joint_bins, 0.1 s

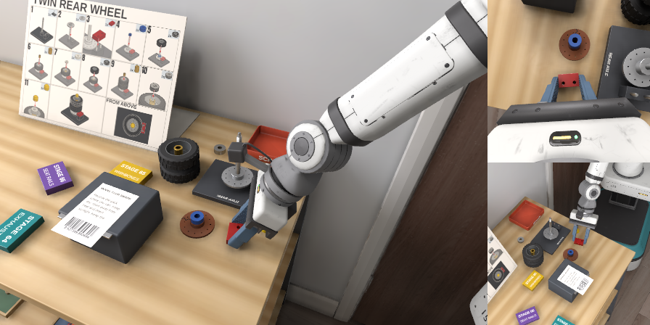R joints 11 25 119 40 11 128, 607 -82 18, 47 3 -88, 6 -100 0, 39. Torso joints 317. Camera 553 304 492, 10 -77 -63, -99 -17 4

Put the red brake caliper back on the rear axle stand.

132 124 126 111 132 147 68 128
